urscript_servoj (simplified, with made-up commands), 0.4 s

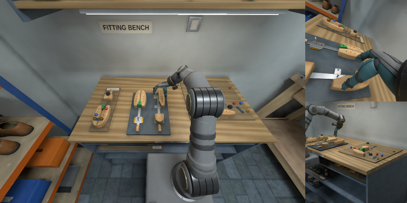R joints -6 29 -10 86 49 68 -79, 512 110 112, -21 13 -97, 49 87 1, 78, tips 13 -6 105, 18 85 106, 3 85 106. Torso joints 474. Base. Head 0 49. Camera 17 159 623, 65 0 -76, 0 -100 0
servoj([-0.1013, 0.5052, -0.1719, 1.5027, 0.8506, 1.1790, -1.3817])
rq_move(8)
set_thumb([0.013, -0.006, 0.105])
set_index([0.018, 0.085, 0.106])
set_middle([0.003, 0.085, 0.106])
set_torso([0.474])
set_base([0.000, 0.000, 0.0000])
set_head([0.0010, 0.8621])

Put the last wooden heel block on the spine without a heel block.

servoj([0.0335, 0.4065, -0.2948, 1.6453, 0.8912, 0.9698, -1.3010])
rq_move(7)
set_base([0.000, 0.000, -0.0001])
